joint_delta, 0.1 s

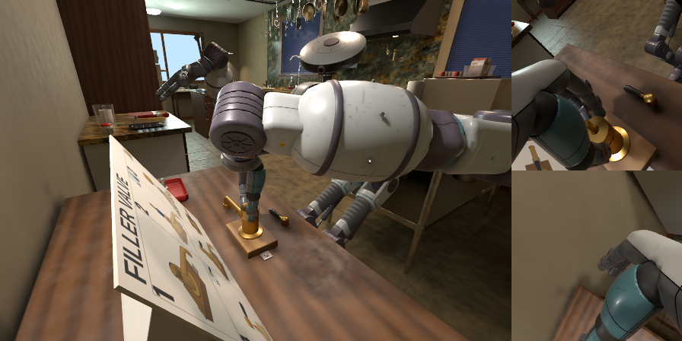R joints 105 53 -29 123 58 -95 139, 751 -230 333, 62 69 -37, 54 -72 -44, 119, tips 21 -14 152, 30 130 154, 6 130 155. L joints 136 62 -92 90 131 -91 -80, 693 342 92, 0 -1 -100, 35 93 -1, 37, tips 22 -30 153, 34 -86 155, 9 -87 155. Torso joints 272. Camera 886 757 375, -41 -82 -39, -89 45 -1

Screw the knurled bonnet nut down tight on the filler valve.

R497501501501500502500500 L496430496447493341287485t500489498i499505499m500507498 T502
